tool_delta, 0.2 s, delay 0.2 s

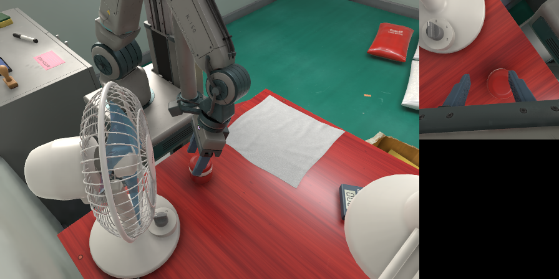R -50 540 437, -35 93 -8, -22 0 98, 62. Camera 642, -2 73 68, 100 3 0

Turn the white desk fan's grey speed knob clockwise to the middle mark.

R520455510509531484500
